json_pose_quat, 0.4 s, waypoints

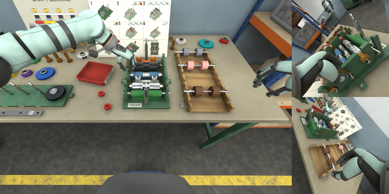R 409 -344 191, 1 0 -100, 91 42 0, 25, tips 12 20 105, 18 58 106, 3 58 105. L 602 82 90, 0 1 -100, -2 100 1, 17, tips 13 -23 104, 18 -52 105, 3 -53 105. Base. Head 0 42. Camera 198 -1 458, 56 0 -83, 0 -100 0
{"right": {"position": [0.409, -0.344, 0.191], "rotation": [0.002, 0.540, 0.842, 0.001], "gripper": 0.025, "thumb": [0.012, 0.020, 0.105], "index": [0.018, 0.058, 0.106], "middle": [0.003, 0.058, 0.105]}, "left": {"position": [0.602, 0.082, 0.090], "rotation": [0.001, 0.009, -1.000, -0.005], "gripper": 0.017, "thumb": [0.013, -0.023, 0.104], "index": [0.018, -0.052, 0.105], "middle": [0.003, -0.053, 0.105]}, "base": [0.000, 0.000, 0.000], "head": [0.002, 0.734]}

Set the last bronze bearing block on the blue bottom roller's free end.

{"right": {"position": [0.409, -0.343, 0.191], "gripper": 0.026, "index": [0.018, 0.058, 0.105], "middle": [0.003, 0.059, 0.105]}, "left": {"position": [0.602, 0.082, 0.075], "rotation": [-0.003, 0.008, -1.000, 0.001], "gripper": 0.002, "thumb": [0.014, -0.033, 0.101], "index": [0.017, -0.045, 0.103], "middle": [0.003, -0.050, 0.104]}, "head": [0.000, 0.732]}
